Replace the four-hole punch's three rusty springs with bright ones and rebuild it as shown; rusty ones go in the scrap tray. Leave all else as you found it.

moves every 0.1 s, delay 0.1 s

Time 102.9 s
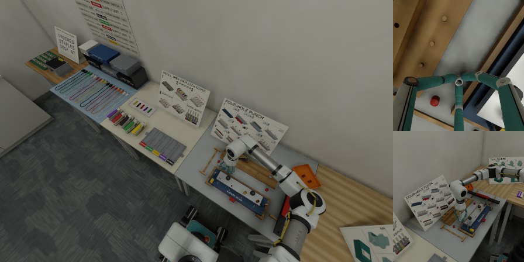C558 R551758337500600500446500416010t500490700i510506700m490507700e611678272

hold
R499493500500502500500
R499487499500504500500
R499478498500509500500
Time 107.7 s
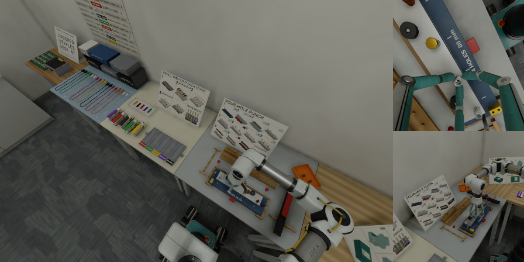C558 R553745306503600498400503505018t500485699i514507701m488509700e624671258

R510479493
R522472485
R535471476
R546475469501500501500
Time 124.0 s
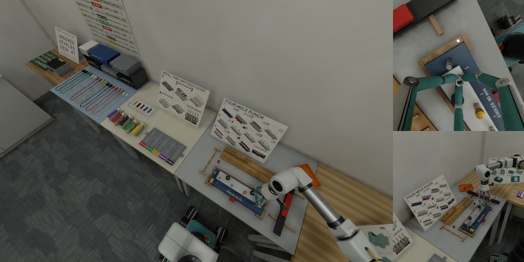C558 R587744286493599489400494506010t500490699i510507701m490507701e638669219

R499504499497500502500
R497503496501500499500
R495503494505500496500
R495503493510500493500
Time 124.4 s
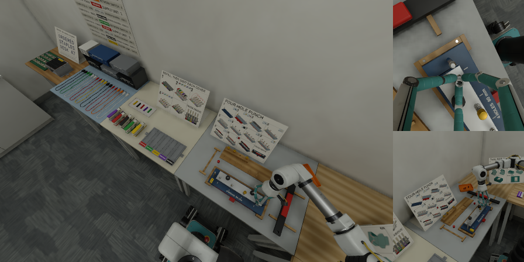C558 R587745287489598483401490506010t500490699i510507700m490507701e638669221

R496503494513500491500
R497501497511500493500
hold
hold
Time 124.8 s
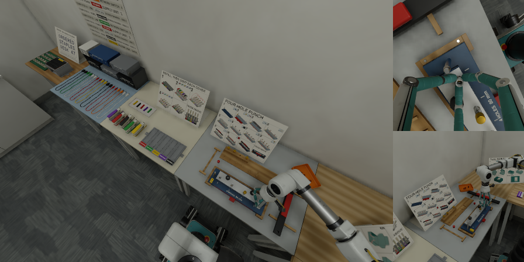C558 R587746286497600495400497506010t500490699i510507701m490507700e639668217

hold
hold
Rt500499500i500499499m500499499
R499501500t500501500i500500501m500500501
Rt500499500i501500500m499501500
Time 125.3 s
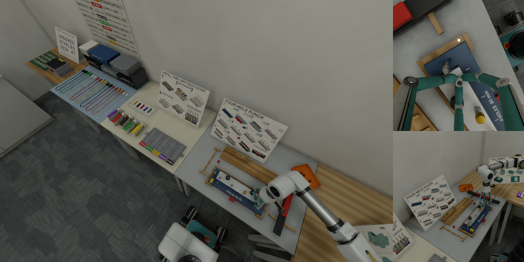C558 R587746286498600497400498505011t500490699i510507700m490507700e639668216

R499499500t500499500i501501500m499501500
R498497500t500498499i501501499m498501499
R498495500t500497500i502502500m498501500
R497490503t500492500i506503499m493503499
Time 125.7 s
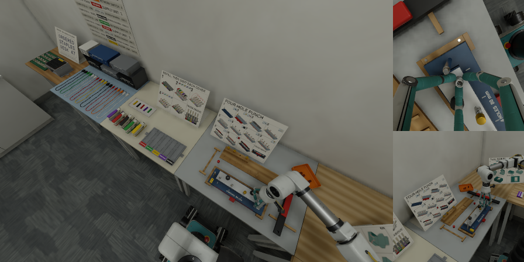C558 R587747286498600497400498506014t500488699i512508701m488508700e639668216

R495486509t500491500i507503499m493504499
R490483522t500493500
R485482536m498501500
R481484548i501500500
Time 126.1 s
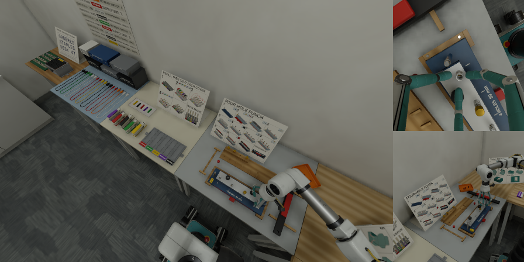C558 R586744288498600497400498506029t500479699i518511700m482511699e639667219

R478487556501500499500
R477489561e482496559
R476491562
R476494562
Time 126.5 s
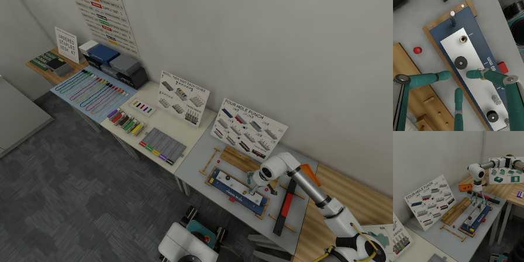C558 R579739306499600497400499506032t500478699i520512700m481511699e634667238

R475496562
R475497562502500499500
R475498562
R476500562
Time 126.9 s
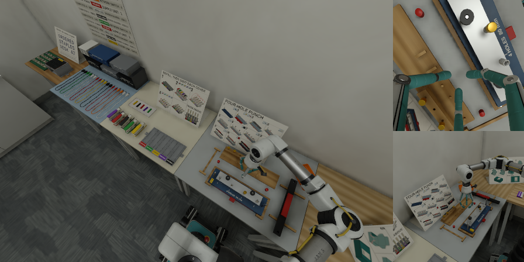C558 R572737327499600497400499506032t500478699i520512700m481511699e625666258

R476502562
R476503562502500499500
R476505561
R477507558
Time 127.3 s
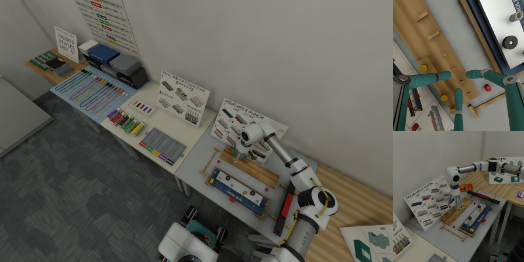C558 R564738348499600498400499506032t500478699i520512700m481511699e611666274

R479510552
R484512540
R489512527502500499500
R494509515
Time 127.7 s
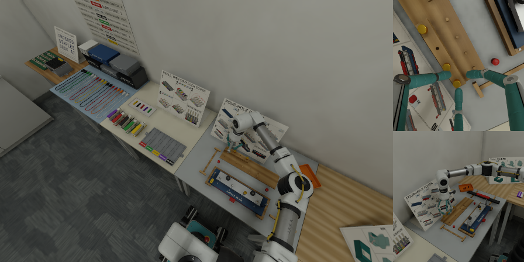C558 R558741366500600498400500505032t500478699i520512700m481511699e596667286

hold
hold
hold
hold
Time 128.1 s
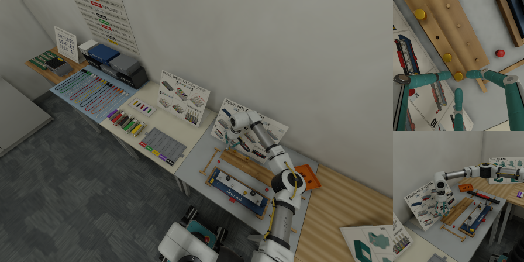C558 R557743370500600500400500505032t500478699i520512700m481511699e592667288

R499504499
R499510499
R499515499
R499516500
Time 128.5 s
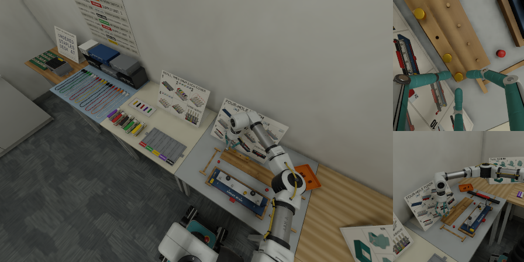C558 R557745370500600500400500505032t500478699i520512700m481511699e593668288

R498511499
R498506499
hold
hold
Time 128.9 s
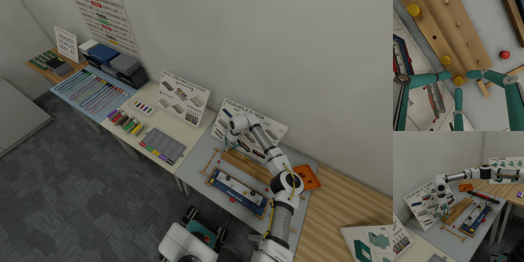C558 R556749370500600500400500505032t500478699i520512700m481511699e592670288

R499499500
hold
Rt500504500i496497500m504497500
hold
Rt500504500i496497500m504497500
Rt500504500i496498500m504498500
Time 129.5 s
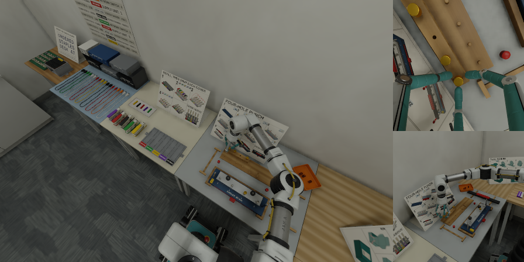C558 R556750370500600500400500505025t500481699i517509700m484509699e592671288

Rt500504500i496498500m504498500
Ri496498499m504498499
Rt500511496i485492494m514492494
Rt500518493i476486489m524486489
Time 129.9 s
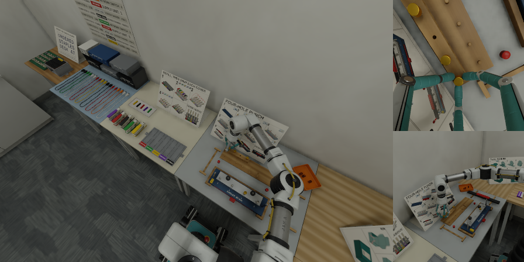C558 R556750370500600500400500506016t500485699i513507700m488507699e592671288

Rt500519493i476486489m524486489
Rt500518493i475485488m525485488
Rt500519493m525485488
Rt500518493
Ri475486488
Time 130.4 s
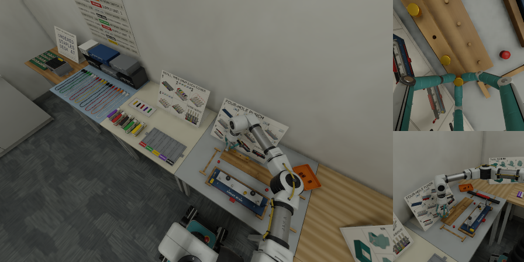C558 R556750370500600500400500505012t500488698i511506698m489506698e592671288

hold
R499498500
R499496500
R499493500
R499491499
R499489499
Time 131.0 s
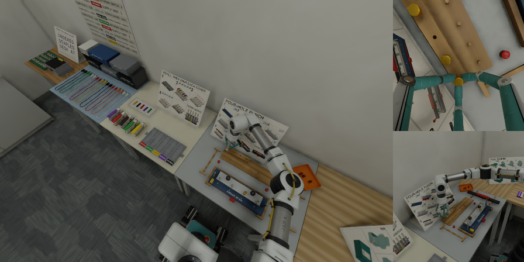C558 R556749370500600500400500506012t500488698i511506698m489506698e592670288

R499488499t500519493i474486488m526485488
R498487499
R498486499
R498485498
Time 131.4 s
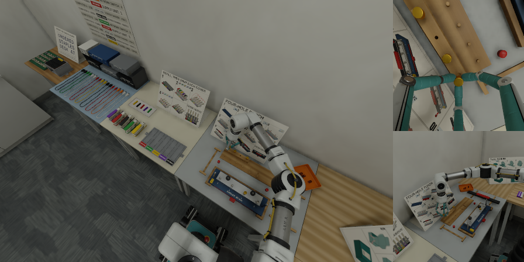C558 R557745370500600500400500506012t500488698i511506698m489506698e593668288

R496481493
R493477484
R488475470
R484475458t500518493i475486488
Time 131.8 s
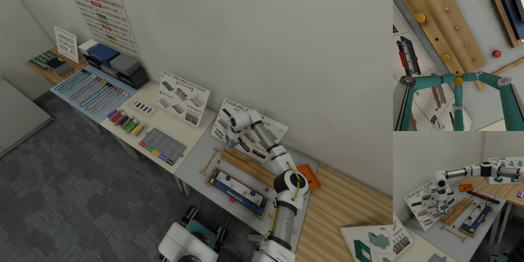C558 R556740368500600500400500506012t500488698i511506698m489506698e595666287

R481478449
R479481445
R477486442
R476488441499500501500
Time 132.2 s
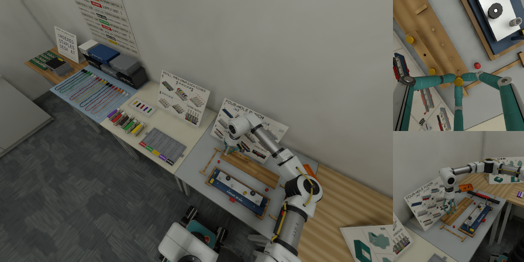C558 R550732353501600501400501505012t500488698i511506698m489506698e604663281

R477491441
R477494441
R478498445
R480502450
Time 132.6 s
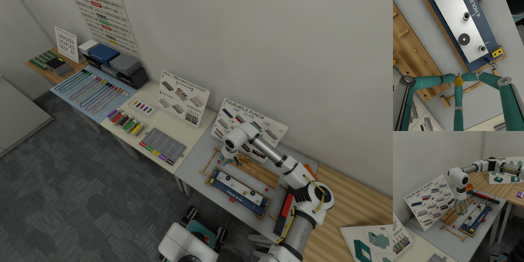C558 R543729333500600501400500505012t500488698i511506698m489506698e610663276

R484506461
R489508473
R493506485
hold
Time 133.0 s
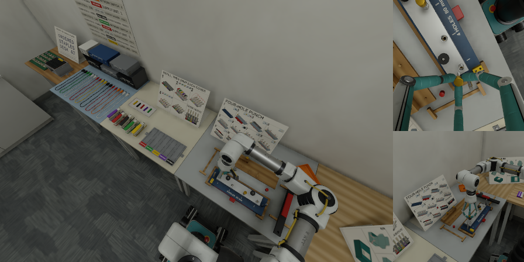C558 R537731319500600501400500506012t500488698i511506698m489506698e613665273

R498501498
hold
hold
hold
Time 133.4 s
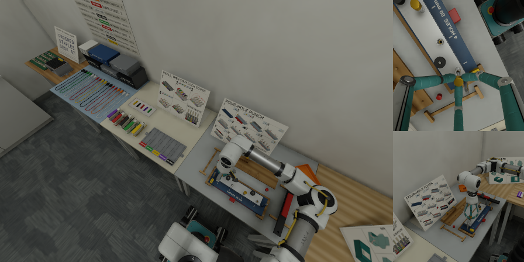C558 R537732317500600500400500506012t500488698i511506698m489506698e613665273

R499500500
R499502500
R499505499
R498506499
R498507499
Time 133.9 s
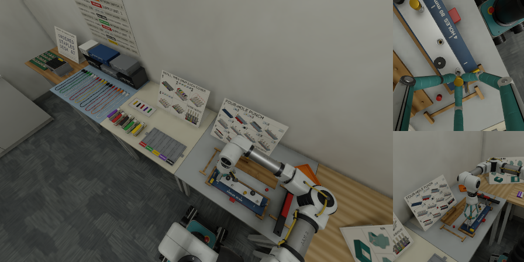C558 R537733317500600500400500505012t500488698i511506698m489506698e613666273

R498506500
R499506500i474486488e501500499
R499506500
R499506500
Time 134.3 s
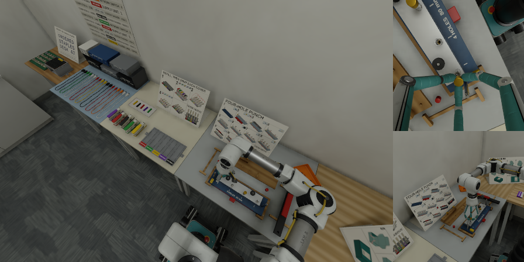C558 R537735317500600500400500505012t500488698i511506698m489506698e613667273

R499507500
R499507500
R499507499
R499506499
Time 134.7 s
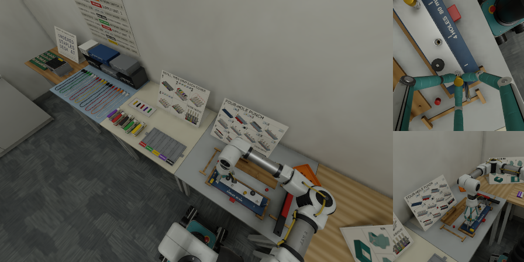C558 R537738317500600500400500505012t500488698i511506698m489506698e613667272

R499506499
R499506500
R499506500
R499506500
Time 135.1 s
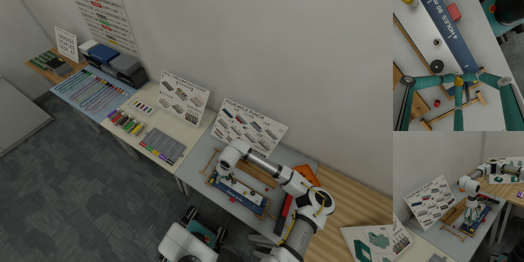C558 R537740317500600500400500505012t500488698i511506698m489506698e613669272

R499506499
hold
hold
hold
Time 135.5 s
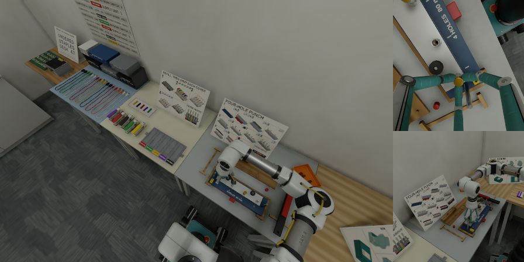C558 R537742317500600500400500505012t500488698i511506698m489506698e613670272

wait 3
R499500499t500517494m527485487
hold
hold
Rt500510496i484491493m517491493
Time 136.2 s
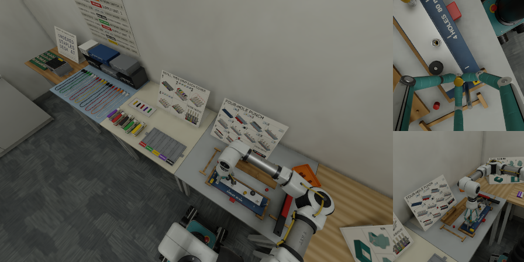C558 R537742317500600500400500505012t500488698i511506698m489506698e613670272

R499499500t500502499i497498499m503498499
R499498500t500499500i501500500m499500500
R499496500t500499500i501501500m499501500
R499490501t500498500i501501500m499501500
R501483503t500498500i502501500m498501500
R507474513t500494500i506503500m495503500
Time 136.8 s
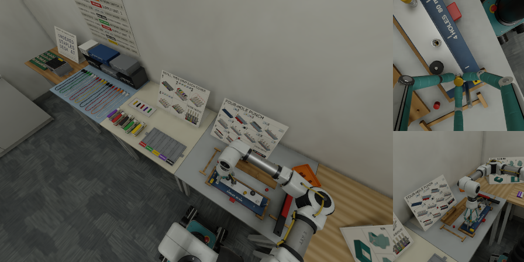C558 R537741317500600500400500505017t500485698i513508699m487508699e613669272

R515470525t500494501m495503500
R523474540
R529484550t500498501m498501500
R533494556i501501501m499501501
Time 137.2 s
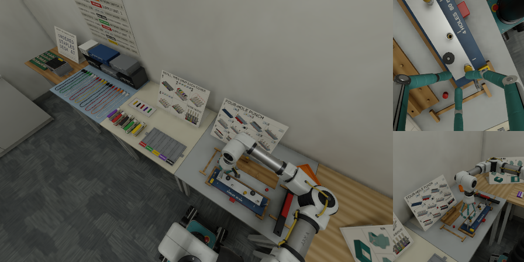C558 R540734323500600500400500506028t500479698i518510699m482510699e613665273

R535502558
R535510558t500499500
R535515557
R532520553
